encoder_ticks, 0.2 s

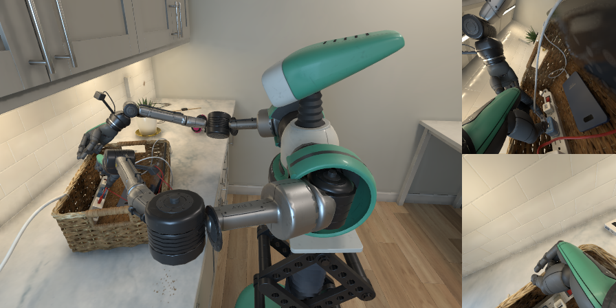R joints 80 21 -48 57 62 -58 76, 747 -69 1085, 19 82 -54, 87 -39 -30, 0, tips 15 37 124, 16 56 126, 6 44 74, -10 40 66, -22 39 59. L joints 100 28 -96 83 78 -31 -15, 648 -22 1017, 51 -3 -86, -31 92 -22, 2, tips 17 -34 124, 16 -58 125, 7 -45 62, -10 -43 56, -22 -42 51. Torso joints 258. Base. Camera 202 648 1494, 6 -88 -47, -100 -7 1
2953,2281,1506,2700,2756,1394,2909,0,15,37,124,16,56,126,6,44,74,-10,40,66,-22,39,59,3182,2372,955,2989,2939,1695,1880,2,17,-34,124,16,-58,125,7,-45,62,-10,-43,56,-22,-42,51,258,0,0,2048

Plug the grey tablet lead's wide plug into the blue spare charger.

2953,2281,1506,2700,2756,1394,2909,0,15,37,125,17,57,125,6,44,75,-10,40,66,-21,39,59,3178,2356,970,2951,3029,1667,1753,0,19,-63,112,21,-30,110,7,-45,62,-10,-44,55,-21,-42,51,258,0,0,2048
